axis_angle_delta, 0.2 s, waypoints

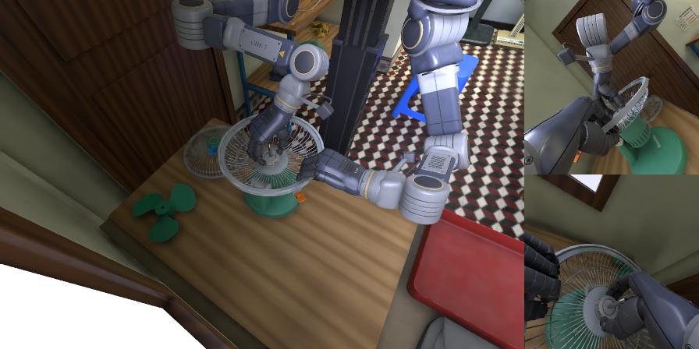R 466 0 196, 0 1 -100, 87 -48 -1, 36, tips 15 21 124, 24 72 125, 6 72 125, -10 42 56, -22 42 51. L 466 114 201, 4 -62 -78, 4 78 -62, 0, tips 14 -37 124, 20 -49 124, 4 -51 125, -13 -51 123, -28 -64 109. Base. Camera 788 241 686, -44 -38 -82, -56 82 -8

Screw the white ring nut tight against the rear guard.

right position: -0.1 0.1 0.0; rotation: -0.07 0.03 -1.00 12.8; gripper: 2.2; thumb: 0.0 0.4 0.0; index: -0.1 -0.2 0.0; middle: 0.0 -0.2 -0.1; ring: 0.0 0.1 -0.1; little: 0.1 -0.1 0.1
left position: 0.0 0.1 0.0; rotation: -0.59 -0.10 0.80 0.4; thumb: -0.1 -3.0 -1.5; index: 0.0 1.7 -0.9; middle: 0.1 0.1 -0.1; ring: 0.1 0.6 -0.3; little: 0.0 0.3 0.0
base: 0.0 0.0 0.0
